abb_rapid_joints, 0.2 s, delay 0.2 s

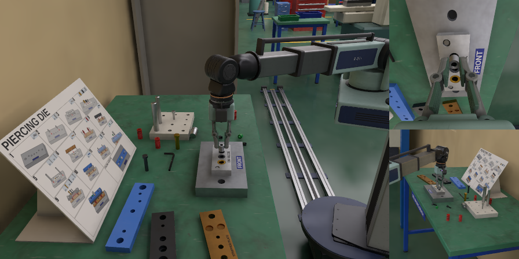R joints -56 96 123 138 0 -96 126, 455 592 86, 0 0 -100, -94 -34 0, 17. Torso joints 614. Base. Camera 175 1352 556, 39 -80 -46, -91 -42 -4
MoveAbsJ [-55.6,95.5,122.5,138.0,0.1,-95.7,125.7], vmax, fine, tool0;
g_MoveTo 16.6;
Set_torso [613.7];
Set_base [0.0,0.0,0.0];

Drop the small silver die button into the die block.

MoveAbsJ [-55.6,94.8,122.1,137.5,0.1,-94.9,125.7], vmax, fine, tool0;
g_MoveTo 9.0;
